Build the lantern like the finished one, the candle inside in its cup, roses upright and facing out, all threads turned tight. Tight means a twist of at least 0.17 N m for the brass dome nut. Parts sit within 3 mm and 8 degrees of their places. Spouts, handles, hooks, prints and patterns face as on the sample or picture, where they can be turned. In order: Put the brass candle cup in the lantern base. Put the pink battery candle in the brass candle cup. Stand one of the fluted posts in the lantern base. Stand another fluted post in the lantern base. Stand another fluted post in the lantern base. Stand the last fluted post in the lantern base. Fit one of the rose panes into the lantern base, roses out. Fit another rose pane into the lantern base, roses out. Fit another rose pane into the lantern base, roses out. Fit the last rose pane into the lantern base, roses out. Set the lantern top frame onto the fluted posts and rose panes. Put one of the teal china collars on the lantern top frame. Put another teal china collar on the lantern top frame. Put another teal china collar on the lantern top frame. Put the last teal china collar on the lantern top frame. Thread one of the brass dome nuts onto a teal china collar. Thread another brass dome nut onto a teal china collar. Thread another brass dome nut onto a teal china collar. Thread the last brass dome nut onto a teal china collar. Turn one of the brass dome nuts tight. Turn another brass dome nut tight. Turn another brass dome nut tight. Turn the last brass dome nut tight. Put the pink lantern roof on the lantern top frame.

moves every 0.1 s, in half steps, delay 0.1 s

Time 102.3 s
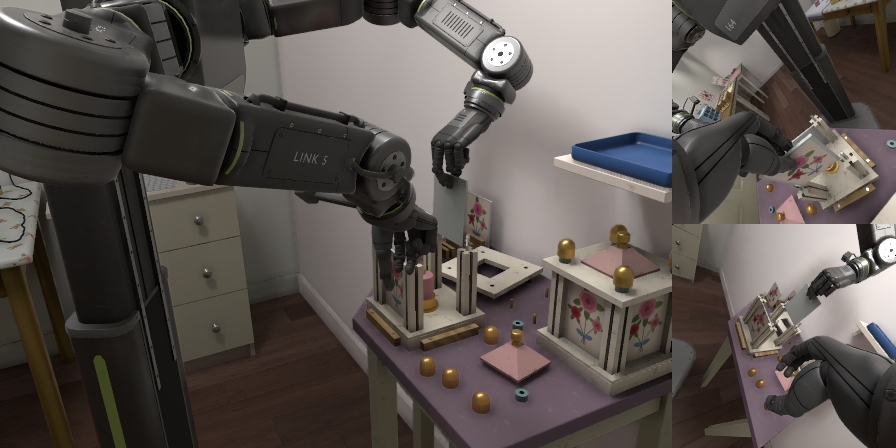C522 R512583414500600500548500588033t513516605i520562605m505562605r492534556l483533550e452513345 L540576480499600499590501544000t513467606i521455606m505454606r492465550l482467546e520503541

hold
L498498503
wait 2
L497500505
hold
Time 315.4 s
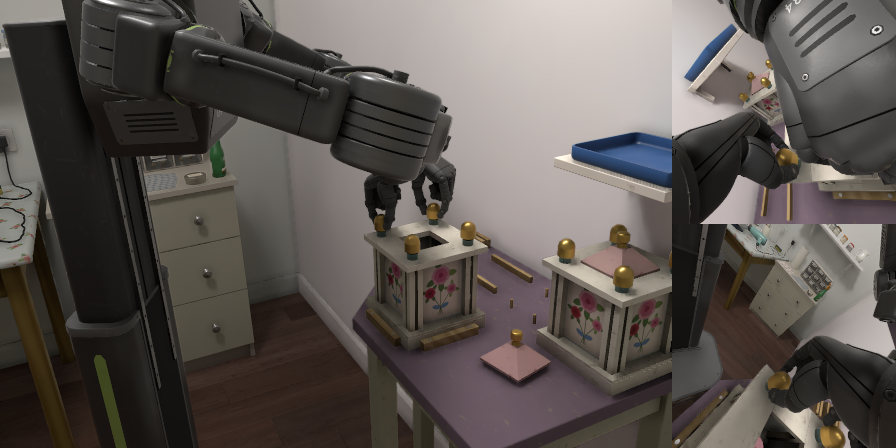C522 R512594483500600499454502589009t513525604i514556605m506536559r491534553l482533548e507532394 L535594493499600501426498567008t514475604i513444605m506464558r492466552l483467547e491544578

R494496501503634499500r500500498l500500498 L503494502497634498500r500500498
R496496502506640499500t503515495i502484495 L506494499496638499500t500486495i501515495l500500499
R499494502507644497500t502506498i501494498m500500501r500500501l501500500 L504494498496642499500t500495499i501506499m500500501r500499500
R502494501505636496500t501499500i501500500l500500501e470592531 L502494497494636501500t499500500i501500500r500500501l500500501
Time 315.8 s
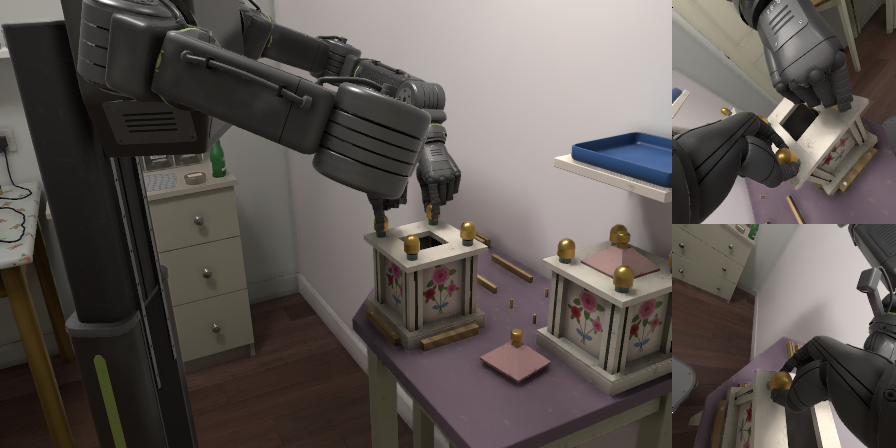C522 R511594482499600497525503597008t511526604i513557605m506536556r492534551l482533546e503536388 L535594493500600502490498599007t515473604i513443605m506464556r492466550l482467545e496537577

R502494501505566496500i500501500 L501494496494564501500t498501500i501499500
R502496501504476498500t501498500i500501500e511468490 L501494496496476499500t498501500i500498500
R498498499501404498500i500502500 L499496497498404499500t498501499i500498500
R497498498500372500500i500501500 L497496498498372499500
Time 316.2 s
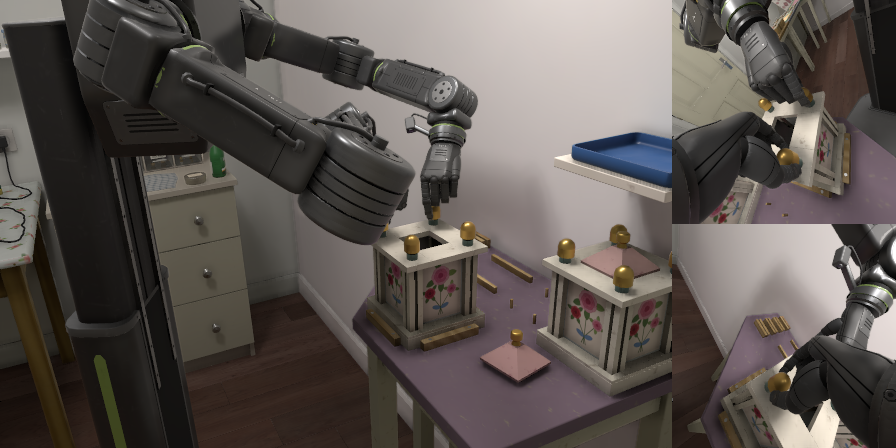C522 R511594483499600499564501577012t511523604i513558605m506537558r492534552l482533547e500545389 L535594493500600501533499594011t515476604i513442605m506464557r492466551l482467546e501538571

R499496497502366501500t501500500 L494498498498366499500
R506494499504368501500t501499501m500500505r500500504l500500503 L495496497498368499500t498501501i499500500m500500505r499500504l500500503
R509492501504368501500t501501501i499496500 L496496495497366498500t499499501i500504500m499500506l500500504
R505492503504366501500 L501494496497364498500i499504500
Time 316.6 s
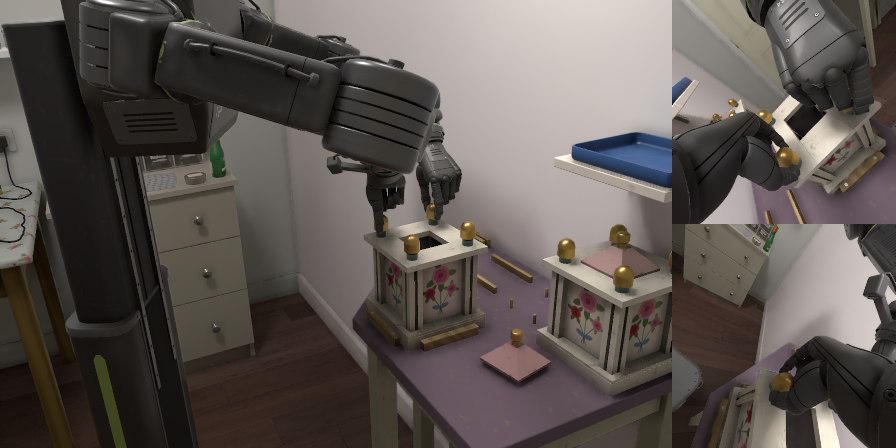C522 R511594482500600497495503600012t512523604i513559605m506536559r492533553l482533548e506527390 L535594493499600503461497592012t513477604i513440605m506464558r492466552l482467547e493538579

R499492504506424502500t501502499i500497499 L502494497495422497500t500496499i500505499m500499501l500500501
R496494502504512501500t501508497i502491497m500500499r500500498l501500499 L501496498497510498500t501489497i502512497m500500498r500500498l500500498e502488504
R497498498503584499500t501516495i502485496m500500497l501500498 L498498499499582497500t502482494i503518494m500500497l501500498
R492498497502616501500t502521493i503483495r500500497e476508449 L497498501501616498500t502482493r500500498l501500498
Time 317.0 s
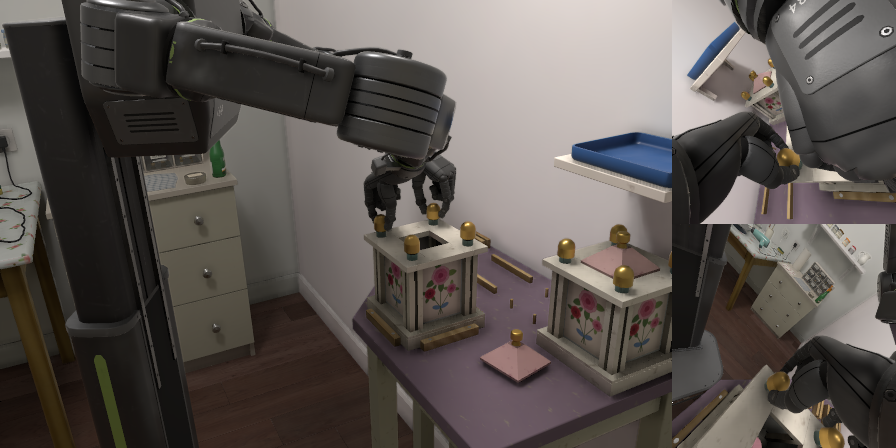C522 R512594483501600499451501587011t513523604i513557605m506536562r492534555l482533550e509527396 L535594493499600500424499565009t513475604i513443605m505463561r491466554l482467549e491543578

R491496499503626502500m500500497l500500498e460562448 L500496500498628499500t502481493i503519493m500500497r500500498l501499498
R493496500503634499500i503482494m500500497r500500498l500500498e451604465 L501496498497634501500t502483494r500500498
R497496501504642498500t503510498i500491498m500500499r500500499l500500499 L501494496496638499500t501491498i501510498m500500499r500500499l500500499
R499494502503646495500t503499500i499500500m500500502r500500501l500500501e460612524 L498494496494642501500t499500500i499500500m500500502r500500501l500501501
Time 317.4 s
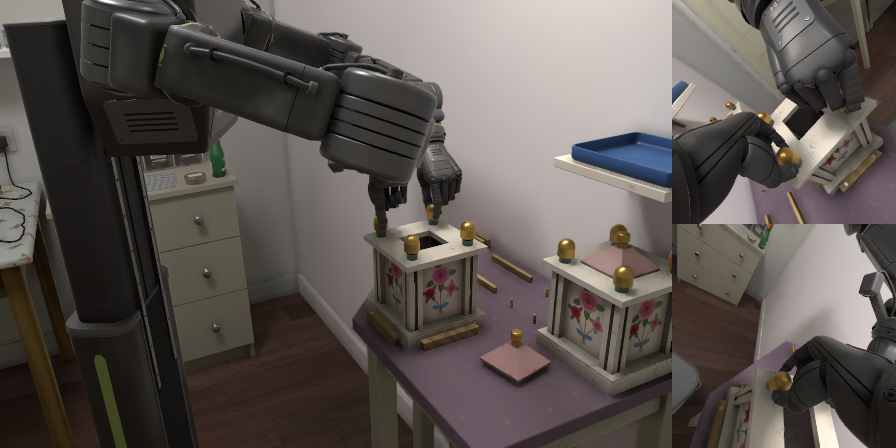C522 R511594482499600497517503599007t509527603i514556605m506537558r492533552l482533547e504533388 L535594493500600502483498599007t513474604i514444605m505464558r491466552l482467547e496535578

R502494501t503498500i499501500m500500502e482562524 L496494495494596501500t499501500i499499500m500500502
R502496501505512496500t503497500i500501500e503496499 L498496496497508501500t499501500i499498500
R500498500501428498500i500501500 L498498499500428500500t499500499i500498500
R497498498500380500500 L496500499502382501500i500499500
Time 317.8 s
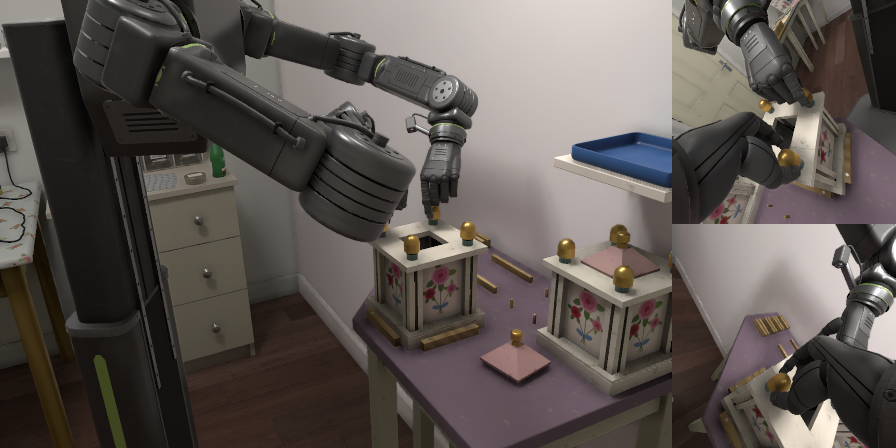C522 R511594483499600499567501574012t510523604i513558605m506536560r492533553l482533548e500545390 L535594493500600500537500593011t514477604i513442605m505464559r492466553l482468548e502535571

R497496498502366501500i500499500 L494498498500368500500i500501500
R504494498504370501500t500498500i500499500m500500501 L494496498498368499500
R507494500504374501500 L495494497497370498500
R508494503504370501500 L498496496497368498500
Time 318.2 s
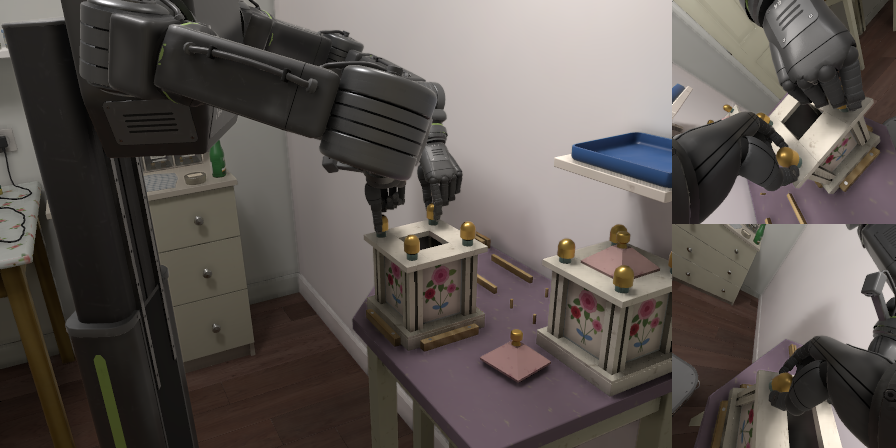C522 R510594482499600497503503600013t511522604i513558605m506536560r492533553l482533548e506528389 L535594493499600503468497595012t513476603i513440605m505464560r492466553l482468548e495535579

R501492503506376502500 L501494496496376495500
R495492504505412503500 L502494497496412495500i500503499
R494494501505452503500i500498499 L501494498498452496500
hold
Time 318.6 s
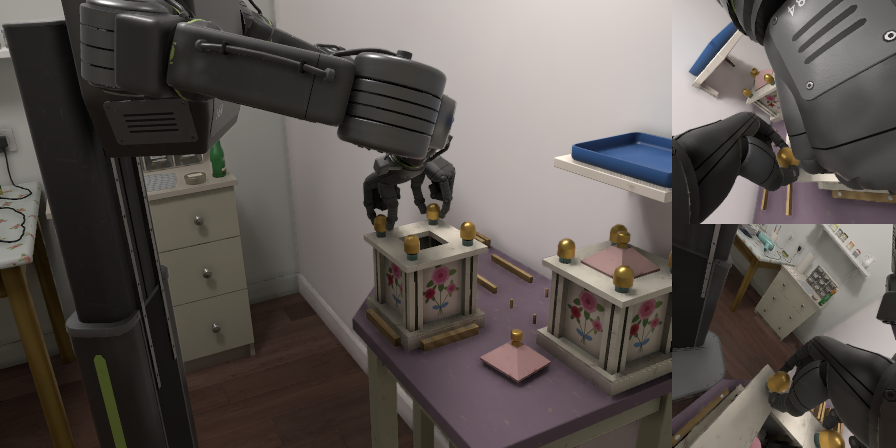C522 R512594483500600499440501580014t511521604i513559605m506536560r492533553l482533548e509528398 L535594493499600500416499554012t513477603i513441605m505464560r492466553l482468548e492543577

Ri499500500r500500501l500500501 L498498499501494498500
Ri500501500 Lt501498500
Rt501499500m500500501 Li500502500
Ri500501500r500500501
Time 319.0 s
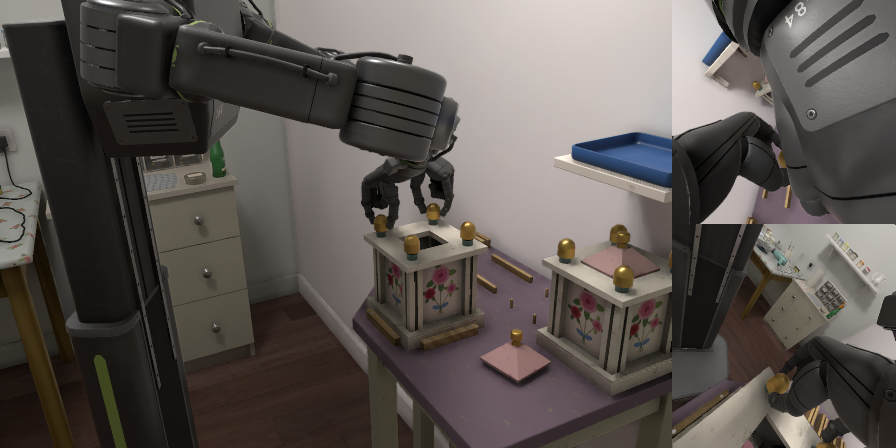C522 R511593483500600500434500575014t511521604i513558605m506536560r492533554l482533549e509529399 L535593493500600500412500547012t513477604i513442605m505464560r492466553l482468548e492544577

Rt501498501l500500501
Rm500500501 Lt500497500
R498500499
Ri500501501
hold
Lt500497499
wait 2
R498500499500504500500t501505500i500494500 L498500499500504500500t500496500i500503500m500500503r500500503l500500502
R498498499501514498500t500505499i500495499 L498500499500512500500t501489498i501510498m500500501r500500501l500499501
R498500499499550497500t501512497i501488497m500500499r500501499l501500499e494482470 L497500498500548500500t501489497m500500498r500500498l501499498
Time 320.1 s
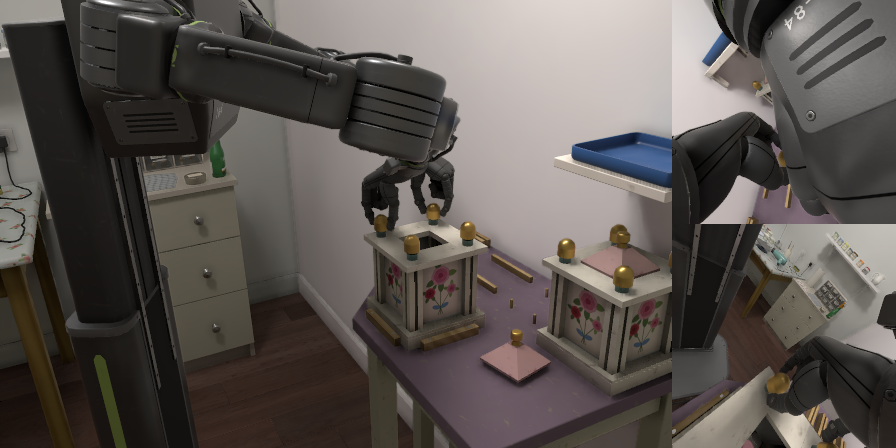C522 R511593483500600500434500575016t512519605i513559606m506536562r492533555l482533550e509529399 L535593493500600500412500548011t513477604i513442605m505464560r492466553l482468548e492544577

R499500497498586499500t500503499i500496499m499500500r500501500l501499500 L497500498500586500500t500492498i501507498
R498500496500612500500t501509498i501489497m500500499r500500499l500500499 L497500498500612500500t500490497i501509497m500500497
R492498497502620501500t503516495i503481494m500500497r500500498l500500498e475514447 L498500499500622500500t500488496i502513496m500500497r500500498l500500498
R492496497503626499500t503519494i504477492e459568449 L503498499498626499500t500487496i502515496r500500498
